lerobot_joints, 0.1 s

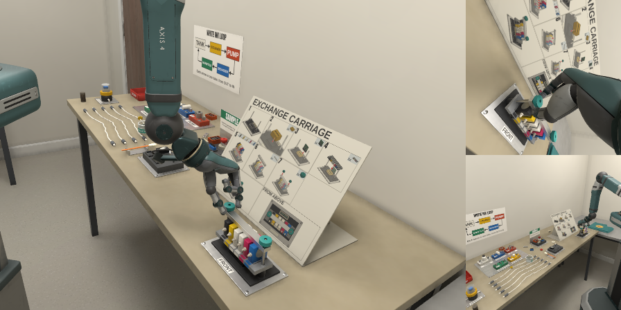R joints 73 57 122 -46 -38, 193 -473 103, -28 -35 -89, 72 -69 4, 16, tips 15 25 124, 15 67 126, 7 45 63. Torso joints 836. Base. Camera -479 -528 541, 90 8 -42, 12 -99 7
{"j1.pos": 73.2, "j2.pos": 57.4, "j3.pos": 122.1, "j4.pos": -46.0, "j5.pos": -38.1, "grip.pos": 17, "thumb_x.pos": 14.8, "thumb_y.pos": 24.9, "thumb_z.pos": 124.1, "index_x.pos": 15.1, "index_y.pos": 67.0, "index_z.pos": 125.8, "middle_x.pos": 6.7, "middle_y.pos": 44.8, "middle_z.pos": 62.7, "t1.pos": 835.5, "forward.pos": 0.0, "left.pos": 0.0, "turn_left.pos": 0.0}

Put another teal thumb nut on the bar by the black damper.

{"j1.pos": 74.5, "j2.pos": 54.9, "j3.pos": 117.9, "j4.pos": -30.5, "j5.pos": -23.2, "grip.pos": 29, "thumb_x.pos": 14.9, "thumb_y.pos": 17.1, "thumb_z.pos": 124.0, "index_x.pos": 15.0, "index_y.pos": 77.0, "index_z.pos": 124.9, "middle_x.pos": 6.7, "middle_y.pos": 43.3, "middle_z.pos": 70.4, "t1.pos": 835.5, "forward.pos": 0.1, "left.pos": 0.0, "turn_left.pos": 0.0}
